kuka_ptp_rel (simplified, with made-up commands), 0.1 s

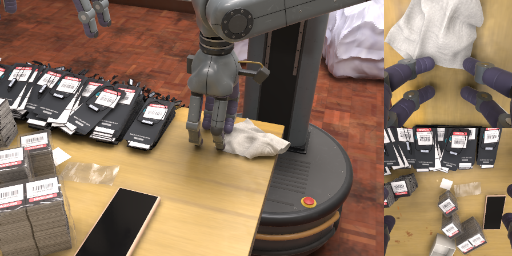R joints 109 51 -97 90 102 -98 -51, 693 -300 261, 0 0 -100, 0 100 0, 151, tips 22 -87 176, 22 87 176, -22 87 176, -22 -87 176. L joints 89 20 -102 79 -88 78 58, 592 -46 19, 0 0 -100, 100 -1 0, 36, tips 22 28 176, 22 -27 175, -22 -27 176, -22 28 176. Torso joints 524. Camera 1292 136 547, -77 -25 -58, -31 95 0

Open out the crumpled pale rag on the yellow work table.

R: PTP_REL {A1 0.05, A2 0.06, A3 0.02, A4 0.12, A5 0.01, A6 -0.03, A7 0.07}
L: PTP_REL {A1 0.04, A2 0.06, A3 0.01, A4 0.12, A5 -0.01, A6 0.00, A7 0.06}
L: GRIP(36.0)
